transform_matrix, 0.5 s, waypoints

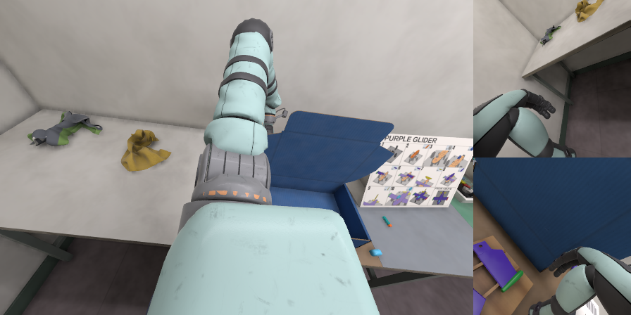R -83 -594 910, 0 2 -100, -8 100 2, 56, tips 12 5 105, 18 74 105, 3 73 106. L 430 168 932, 0 1 -100, -70 71 1, 58, tips 12 -4 104, 18 -75 106, 3 -75 106. Base. Head -86 46. Camera 52 -81 1387, -3 -69 -72, -99 -7 11
right matrix: -0.996 -0.084 -0.002 -0.083 -0.084 0.996 0.018 -0.594 0.001 0.018 -1.000 0.910; gripper: 0.056; thumb: 0.012 0.005 0.105; index: 0.018 0.074 0.105; middle: 0.003 0.073 0.106
left matrix: -0.712 -0.702 -0.002 0.430 -0.702 0.712 0.006 0.168 -0.003 0.006 -1.000 0.932; gripper: 0.058; thumb: 0.012 -0.004 0.104; index: 0.018 -0.075 0.106; middle: 0.003 -0.075 0.106
base: 0.000 0.000 0.000
head: -1.500 0.804

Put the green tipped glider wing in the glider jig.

right matrix: -1.000 0.002 -0.003 -0.155 0.002 1.000 0.018 -0.584 0.003 0.018 -1.000 0.857
left matrix: -0.712 -0.702 -0.003 0.430 -0.702 0.712 0.007 0.168 -0.003 0.007 -1.000 0.932; thumb: 0.013 -0.003 0.104; middle: 0.004 -0.075 0.106
